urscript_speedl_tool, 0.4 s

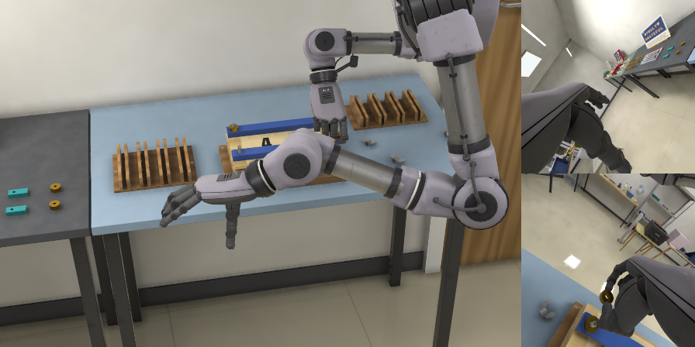R 144 1135 1692, 2 100 6, 15 6 -99, 9, tips 15 29 108, 22 61 110, 5 45 65, -12 42 57, -28 39 52. L -134 954 1149, -41 89 -22, 90 36 -23, 96, tips 15 12 123, 26 -105 124, 5 -106 125, -16 -106 122, -40 -102 103. Base. Camera 1264, -2 59 81, 100 3 0

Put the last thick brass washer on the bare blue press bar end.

speedl(in_tool([-0.258, -0.026, -0.024, -0.05, -0.01, 0.53]), a=5) # right
rq_move(255) # right
set_thumb([0.000, 0.000, 0.000]) # right
set_index([0.000, 0.000, 0.000]) # right
set_middle([0.000, 0.000, 0.000]) # right
set_ring([0.000, 0.000, 0.000]) # right
set_little([0.000, 0.000, 0.000]) # right
speedl(in_tool([0.000, 0.000, 0.000, 0.00, 0.00, 0.00]), a=5) # left
rq_move(0) # left
set_thumb([0.000, 0.000, 0.000]) # left
set_index([0.000, 0.000, 0.000]) # left
set_middle([0.000, 0.000, 0.000]) # left
set_ring([0.000, 0.000, 0.000]) # left
set_little([0.000, 0.000, 0.000]) # left
set_base([0.000, 0.000, 0.000])
